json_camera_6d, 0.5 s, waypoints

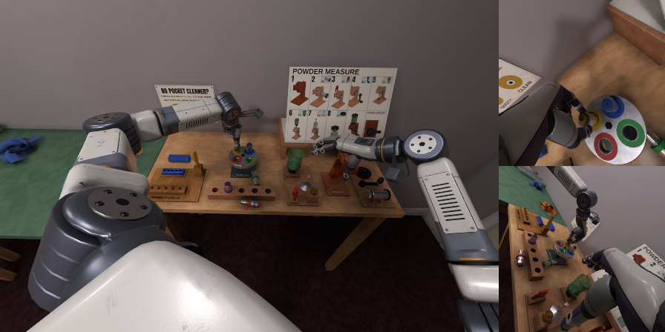R 242 -6 595, -26 48 84, -71 -68 17, 96, tips 15 -12 123, 21 106 124, 4 106 125, -13 107 122, -28 104 102. L -53 -90 830, -1 81 58, -4 58 -81, 9, tips 15 -30 124, 17 -65 125, 7 -44 65, -10 -41 58, -21 -40 53. Base. Head 42 47. Camera 1485, 0 -69 -73
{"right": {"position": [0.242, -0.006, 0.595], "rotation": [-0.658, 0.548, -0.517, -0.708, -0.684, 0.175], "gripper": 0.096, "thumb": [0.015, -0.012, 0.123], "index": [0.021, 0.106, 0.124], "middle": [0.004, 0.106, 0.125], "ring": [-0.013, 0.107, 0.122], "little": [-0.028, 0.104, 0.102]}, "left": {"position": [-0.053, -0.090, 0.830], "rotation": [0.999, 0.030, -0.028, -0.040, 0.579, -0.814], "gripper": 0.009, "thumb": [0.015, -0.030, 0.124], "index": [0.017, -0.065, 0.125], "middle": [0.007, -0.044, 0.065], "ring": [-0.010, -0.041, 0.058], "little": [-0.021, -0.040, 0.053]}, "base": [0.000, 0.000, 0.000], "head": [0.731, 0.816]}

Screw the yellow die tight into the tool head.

{"right": {"position": [0.242, -0.005, 0.595], "rotation": [-0.658, 0.548, -0.517, -0.708, -0.684, 0.175], "gripper": 0.096, "thumb": [0.015, -0.012, 0.123], "index": [0.021, 0.106, 0.124], "middle": [0.004, 0.106, 0.125], "ring": [-0.013, 0.107, 0.122], "little": [-0.028, 0.104, 0.102]}, "left": {"position": [-0.051, -0.090, 0.830], "rotation": [0.544, 0.610, -0.576, -0.822, 0.249, -0.512], "gripper": 0.000, "thumb": [0.020, -0.062, 0.110], "index": [0.020, -0.034, 0.111], "middle": [0.007, -0.045, 0.062], "ring": [-0.010, -0.042, 0.056], "little": [-0.021, -0.041, 0.051]}, "base": [0.000, 0.000, 0.000], "head": [0.729, 0.816]}
